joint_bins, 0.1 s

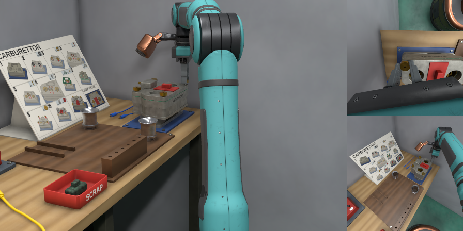R joints 27 12 83 0 85 -74, 703 -330 124, 0 0 -100, -73 69 0, 23. Camera -736 672 539, 80 -53 -30, -55 -83 0

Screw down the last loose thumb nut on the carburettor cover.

128 128 128 128 128 165 0
